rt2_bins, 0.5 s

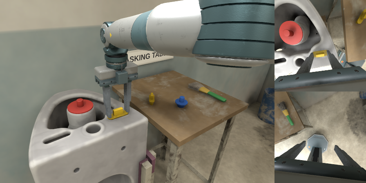R 362 -17 322, 0 0 -100, 0 -100 0, 128. L 172 811 118, 0 0 -100, 49 -87 0, 59. Base. Camera -358 769 476, 88 -4 -47, -3 -100 2

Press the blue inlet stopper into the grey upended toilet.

0 128 128 128 128 128 128 0 140 111 164 128 127 129 138 128 128 128
